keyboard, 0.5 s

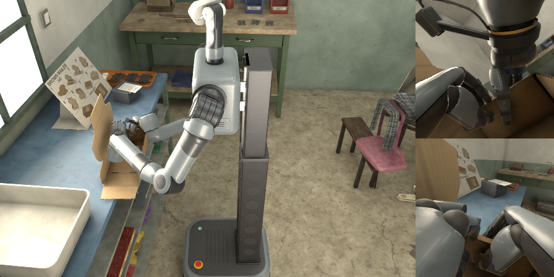R -405 1098 1485, -55 83 6, -6 -11 99, 9, tips 17 19 123, 23 44 123, 6 46 124, -13 48 121. L -424 1064 1449, -11 66 74, 10 75 -66, 14, tips 17 -30 123, 25 -59 124, 6 -63 125, -14 -63 121. Base. Camera 1981, -1 61 79, 100 2 0

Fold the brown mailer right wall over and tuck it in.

R> x2 L> f20 s1 k1 j1 x4 index 0 -3 1
